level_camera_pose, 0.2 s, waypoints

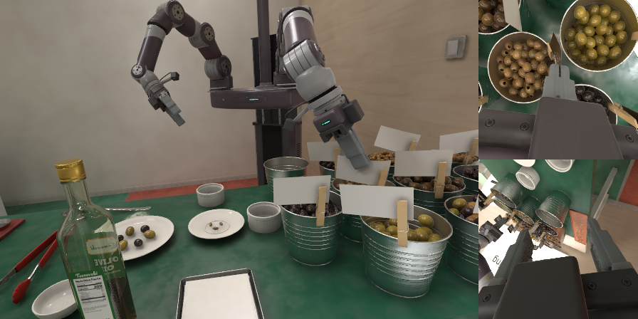R -222 106 920, 60 68 -42, -7 57 82, 72. L 230 171 500, 47 87 -15, -56 16 -82, 1. Camera 376, -2 29 96, 100 7 0
R444527480560568458493557582072 L558543375547587485444516418001

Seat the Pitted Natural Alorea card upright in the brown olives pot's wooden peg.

L558543375547587485444516418000
